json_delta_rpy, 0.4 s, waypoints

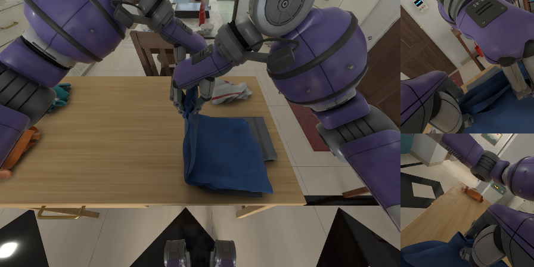R 413 21 983, 0 9 -100, 0 100 9, 0, tips 17 45 122, 21 61 126, 4 58 125, -13 54 122. L 533 20 984, 0 -1 -100, 0 100 -1, 0, tips 15 -45 121, 21 -60 126, 3 -59 125, -13 -54 122. Base. Head 0 54. Camera 182 0 1215, 58 0 -81, 0 -100 0

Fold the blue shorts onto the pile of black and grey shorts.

{"right": {"position": {"x": 0.5, "y": -59.1, "z": -15.4}, "rotation": {"roll": 5.8, "pitch": -0.1, "yaw": -0.1}, "thumb": {"thumb_x": 4.1, "thumb_y": 33.3, "thumb_z": -20.7}, "index": {"index_x": -0.9, "index_y": -26.7, "index_z": -12.5}, "middle": {"middle_x": 0.7, "middle_y": -11.7, "middle_z": -5.6}, "ring": {"ring_x": 0.1, "ring_y": -0.4, "ring_z": -0.2}}, "left": {"position": {"x": 1.0, "y": -59.0, "z": -14.2}, "rotation": {"roll": 2.7, "pitch": -0.1, "yaw": 0.2}, "thumb": {"thumb_x": 5.9, "thumb_y": -32.3, "thumb_z": -20.2}, "index": {"index_x": -1.3, "index_y": 28.0, "index_z": -13.0}, "middle": {"middle_x": 1.2, "middle_y": 11.8, "middle_z": -5.4}, "ring": {"ring_x": 0.6, "ring_y": 0.5, "ring_z": -1.0}}, "base": {"forward": -0.1, "left": 0.1, "turn_left": 0.0}}
